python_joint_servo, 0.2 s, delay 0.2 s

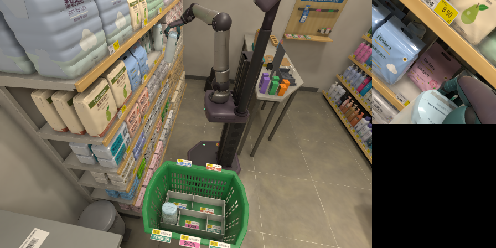R joints 39 9 -30 83 53 73 -77, 391 -344 1264, 23 0 -97, 97 1 23, 49, tips 16 12 125, 21 76 125, 4 76 126, -12 71 122, -28 106 101. Torso joints 683. Base. Camera 303 1001 1702, -2 -72 -69, -100 0 2
arm.servo_j([0.673, 0.158, -0.525, 1.448, 0.928, 1.281, -1.341])
arm.gripper.move(0.049)
arm.move_thumb(0.016, 0.012, 0.125)
arm.move_index(0.021, 0.076, 0.125)
arm.move_middle(0.004, 0.076, 0.126)
arm.move_ring(-0.012, 0.071, 0.122)
arm.move_little(-0.028, 0.106, 0.101)
torso.move(0.683)
base.move(0.000, 0.000, 0.000)

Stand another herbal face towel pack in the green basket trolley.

arm.servo_j([0.483, 0.003, -0.393, 1.633, 0.704, 1.217, -1.265])
arm.gripper.move(0.034)
arm.move_thumb(0.016, 0.017, 0.124)
arm.move_index(0.021, 0.074, 0.125)
arm.move_middle(0.004, 0.075, 0.125)
arm.move_ring(-0.012, 0.070, 0.121)
arm.move_little(-0.028, 0.107, 0.101)
